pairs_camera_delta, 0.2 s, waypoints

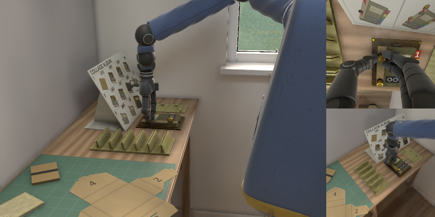R -64 34 1656, 2 94 35, 19 -35 92, 8, tips 0 -17 176, 15 13 177, -15 14 178. Base. Camera 654, -2 -94 -35

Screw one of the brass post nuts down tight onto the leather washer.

position x=-1 y=+0 z=+0 rotation rx=+0.1 ry=+7.5 rz=+2.8 grip=-8 thumb thumb_x=+0 thumb_y=+21 thumb_z=-10 index index_x=+0 index_y=-13 index_z=-6 middle middle_x=+0 middle_y=-16 middle_z=-6 | base forward=+0 left=+0 turn_left=+0.0
